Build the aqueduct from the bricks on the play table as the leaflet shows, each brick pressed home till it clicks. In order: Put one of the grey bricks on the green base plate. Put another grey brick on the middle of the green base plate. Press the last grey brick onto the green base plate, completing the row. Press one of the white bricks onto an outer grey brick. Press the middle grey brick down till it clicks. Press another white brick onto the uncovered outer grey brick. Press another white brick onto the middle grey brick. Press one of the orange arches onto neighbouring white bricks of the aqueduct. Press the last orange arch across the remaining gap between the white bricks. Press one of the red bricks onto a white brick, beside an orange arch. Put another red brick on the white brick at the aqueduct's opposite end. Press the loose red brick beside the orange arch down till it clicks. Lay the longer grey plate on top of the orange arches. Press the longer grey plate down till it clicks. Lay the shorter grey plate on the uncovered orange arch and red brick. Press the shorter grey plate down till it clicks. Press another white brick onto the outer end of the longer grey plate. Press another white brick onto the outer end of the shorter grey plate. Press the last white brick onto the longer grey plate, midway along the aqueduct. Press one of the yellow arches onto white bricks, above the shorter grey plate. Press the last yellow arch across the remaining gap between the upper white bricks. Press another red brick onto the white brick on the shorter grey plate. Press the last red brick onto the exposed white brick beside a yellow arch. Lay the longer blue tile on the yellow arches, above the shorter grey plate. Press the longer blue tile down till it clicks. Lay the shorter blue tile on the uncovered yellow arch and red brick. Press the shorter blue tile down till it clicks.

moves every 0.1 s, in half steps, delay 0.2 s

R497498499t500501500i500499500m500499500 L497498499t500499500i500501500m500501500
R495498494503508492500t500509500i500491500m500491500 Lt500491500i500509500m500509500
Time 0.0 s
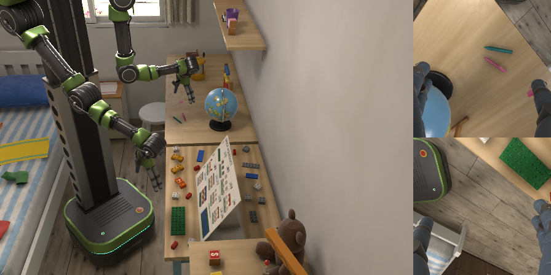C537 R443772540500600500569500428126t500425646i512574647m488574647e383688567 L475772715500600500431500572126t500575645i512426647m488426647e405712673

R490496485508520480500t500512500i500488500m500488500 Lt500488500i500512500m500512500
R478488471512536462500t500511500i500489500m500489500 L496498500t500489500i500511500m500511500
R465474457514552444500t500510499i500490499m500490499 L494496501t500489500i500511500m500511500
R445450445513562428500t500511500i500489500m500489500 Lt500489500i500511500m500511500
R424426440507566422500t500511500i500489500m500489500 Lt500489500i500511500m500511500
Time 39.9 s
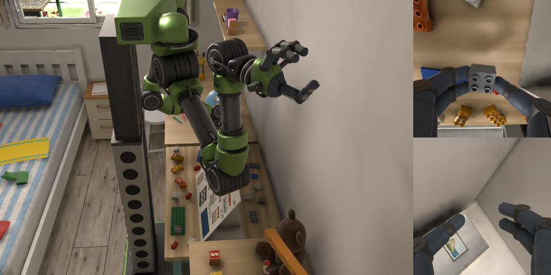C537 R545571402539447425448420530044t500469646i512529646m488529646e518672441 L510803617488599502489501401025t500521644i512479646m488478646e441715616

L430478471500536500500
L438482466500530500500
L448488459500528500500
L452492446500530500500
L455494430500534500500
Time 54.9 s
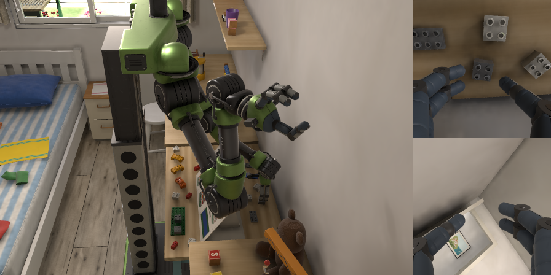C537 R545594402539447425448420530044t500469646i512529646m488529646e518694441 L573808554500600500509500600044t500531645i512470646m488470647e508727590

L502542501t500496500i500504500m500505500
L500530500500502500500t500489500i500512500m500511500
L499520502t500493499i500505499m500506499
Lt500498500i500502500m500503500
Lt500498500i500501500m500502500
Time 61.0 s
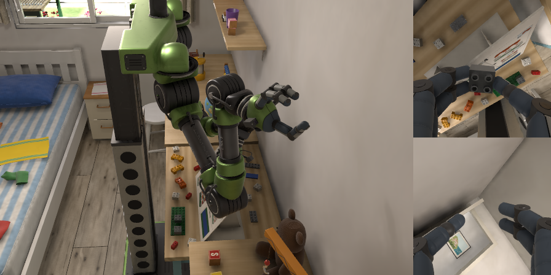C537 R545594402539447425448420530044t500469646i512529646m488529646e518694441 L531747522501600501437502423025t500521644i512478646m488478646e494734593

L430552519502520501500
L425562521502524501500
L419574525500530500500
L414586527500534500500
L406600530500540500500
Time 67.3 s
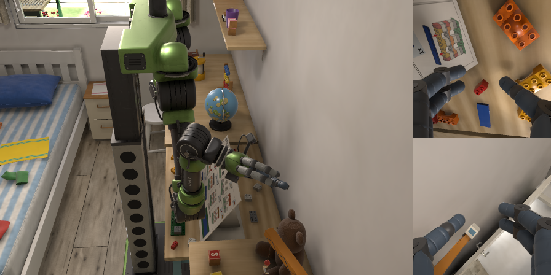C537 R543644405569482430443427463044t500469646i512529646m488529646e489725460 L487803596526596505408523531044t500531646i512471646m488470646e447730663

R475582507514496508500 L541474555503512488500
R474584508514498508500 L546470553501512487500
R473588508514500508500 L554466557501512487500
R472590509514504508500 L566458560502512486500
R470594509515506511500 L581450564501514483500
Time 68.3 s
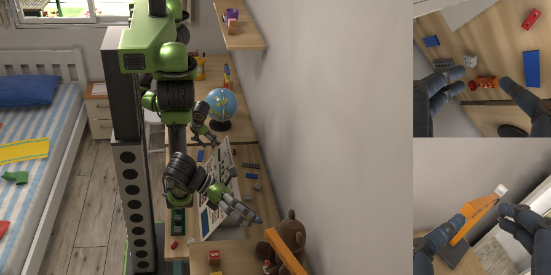C537 R532683408570505429452430447044t500469646i512529646m488529646e480739486 L513787622546589499422540548044t500531646i512471646m488470646e419726637

R455632517521512518500 L569458541499504478500
R454640519523514521500 L547472527499502482500
R452644520525514522500 L526484516
R452646520527516527500
R451648522528518530500
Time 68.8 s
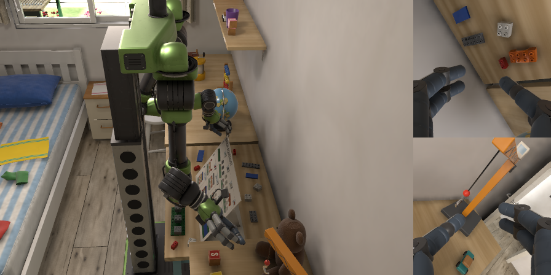C537 R524706410563521426454432442044t500469646i512529646m488529646e479742506 L530777631559581495433552552044t500531646i512471646m488470646e424730621

R455648524532520536500
R455648522535522540500
R459638519534524541500
R462624516532524541500
R468600512528522536500
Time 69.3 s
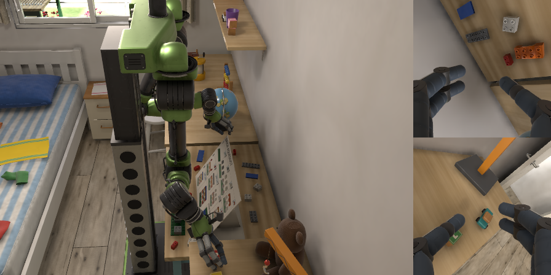C537 R514737414547547425460436434044t500469646i512529646m488529646e478742520 L532776632561579495434555552044t500531646i512471646m488470646e424731620

R478572510522518529500
R486544507513512519500
hold
R497508503503502503500
hold
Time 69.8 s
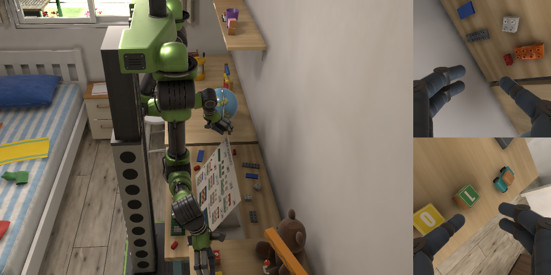C537 R507761417520571432466441427044t500469646i512529646m488529646e477742521 L532776632561579495434554552044t500531646i512471646m488470646e424731620

hold
R500498500
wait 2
R501498498
R502500496 L500502500
R502500496
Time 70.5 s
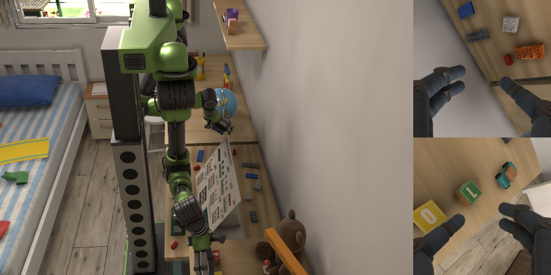C537 R506762417518572433466441427044t500469646i512529646m488529646e477742521 L532776632561579495434554552044t500531646i512471646m488470646e424731620

hold
hold
L500500500
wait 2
R500496500 L500496500
R500484500e501484498 L500484500e502486501
R500466500e501466498 L500466500e500468500
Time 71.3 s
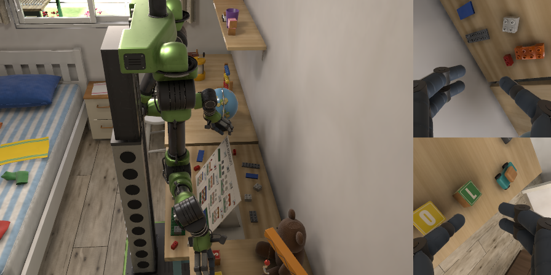C537 R507762417518572433466441427044t500469646i512529646m488529646e477742520 L532776632561579495434555552044t500531646i512471646m488470646e424731620

R500446500e501452498 L499448502e501452498
R499436502e500446496 L499438502e503446499
R499436502e500446496 L499436502e503446499
R499438502e501446498 L500440500e502446501
R500444500e501446498 L500444500e500446500
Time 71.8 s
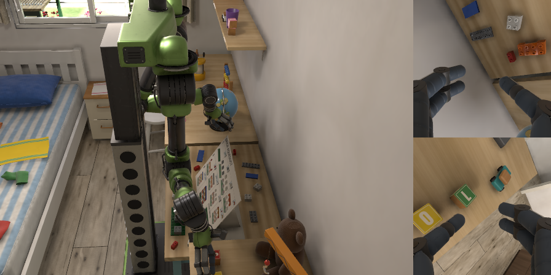C537 R507755417518572433466441427044t500469646i512529646m488529646e477736520 L532769632561579495434555552044t500531646i512471646m488470646e424724620

R500446500e500446500 L498446499e500446500
R500448500e500446500 L497448501e500446500
R499456502e498446504 L497456501e498446499
R499472502e499458506 L499472502e498458499
hold
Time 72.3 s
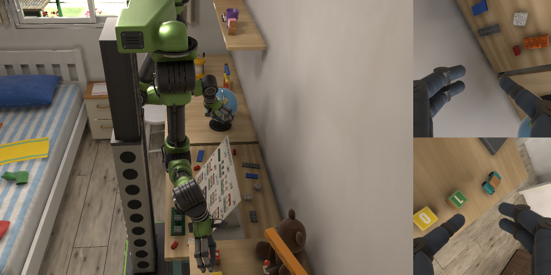C537 R507743417518572433466441427044t500469646i512529646m488529646e477725520 L532757632561579495434554552044t500531646i512471646m488470646e424713620

hold
hold
hold
R497512521508508501500
R496530544519516502500
R493552576530524502500
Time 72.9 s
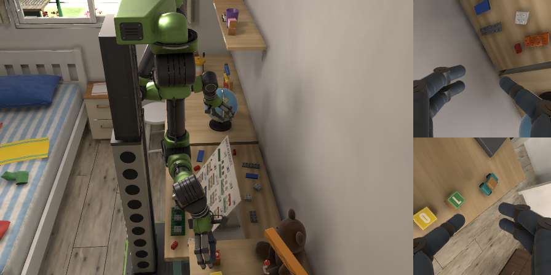C537 R507739417518572433466441427044t500469646i512529646m488529646e477720520 L532754632561579495434554552044t500531646i512471646m488470646e424708620

R489566598534526502500
R483574617536524503500
R480578629536518503500
R477574632531512503500
R475570627528506501500
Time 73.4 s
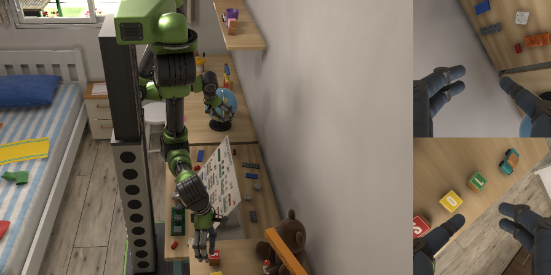C537 R505750432509583445456454423044t500469646i512529646m488529646e475718529 L532753632561579495434554552044t500531646i512471646m488470646e424708620

R477564617523502502500
R477558606522498501500
R479552596519498502500
R480548585517496501500
R482546580516496503500
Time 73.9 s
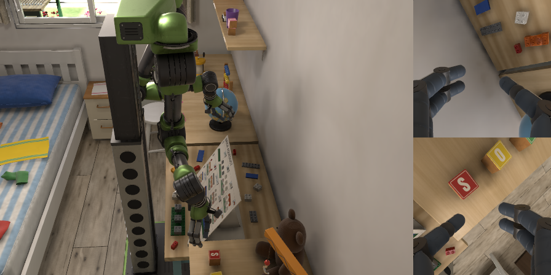C537 R500764457505592462453469418044t500469646i512529646m488529646e471713547 L532754632561579495434555552044t500531646i512471646m488470646e424708620

R482546580516496503500
R482552584518496504500
R481560588518496504500
R481562583518496504500
R484560572518496504500
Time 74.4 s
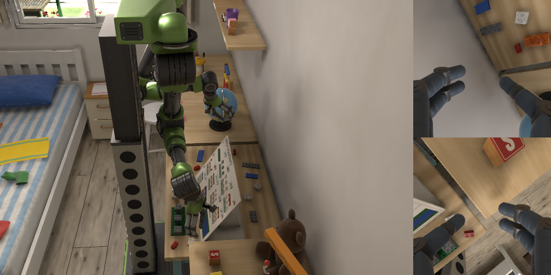C537 R497773473504596472455477414044t500469646i512529646m488529646e469708558 L532753632561579495434555552044t500531646i512471646m488470646e424708620

R487558560518496504500
R489560550516496503500
R490564543516494503500
R490570537518494504500
R491574526518494504500
